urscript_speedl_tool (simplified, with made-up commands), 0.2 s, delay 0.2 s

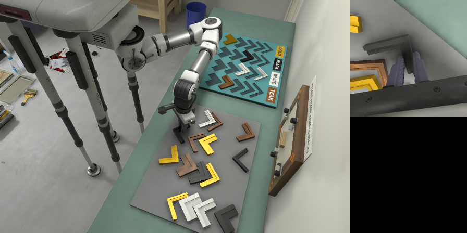R 33 865 626, 0 100 0, -45 0 89, 17. Base. Camera 896, 0 79 62, 100 0 0

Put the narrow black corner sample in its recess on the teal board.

speedl(in_tool([-0.112, 0.038, -0.045, 0.00, 0.00, -0.54]), a=5)
rq_move(234)
set_base([0.000, 0.000, 0.00])
